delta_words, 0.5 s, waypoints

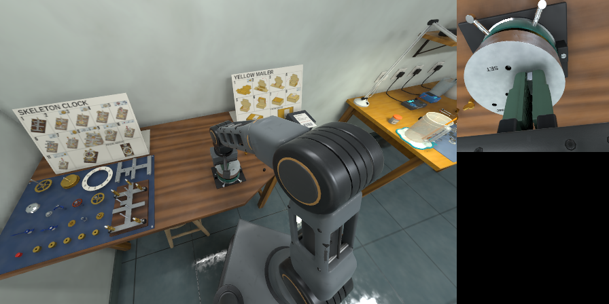R -18 549 358, -1 100 0, -96 -1 -29, 5. Base. Head 17 52. Camera 643, 0 79 61, 100 0 0

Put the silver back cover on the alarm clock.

R down 13 close 5 B500500500
